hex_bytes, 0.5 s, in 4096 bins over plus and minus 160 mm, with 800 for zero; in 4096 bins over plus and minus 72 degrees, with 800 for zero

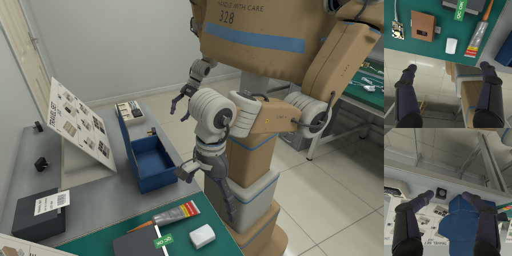R -74 548 913, -46 81 -35, 66 5 -75, 58, tips 0 -37 146, 0 37 146. L 34 443 362, 0 100 0, -65 0 76, 126, tips 0 75 146, 0 -74 147. Base. Camera 1480, -1 56 83, 100 1 0

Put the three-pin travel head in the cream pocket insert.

58F7CDA0E99155E98E8B58008008008008008008037F7803800800800000800800800800800800800800800
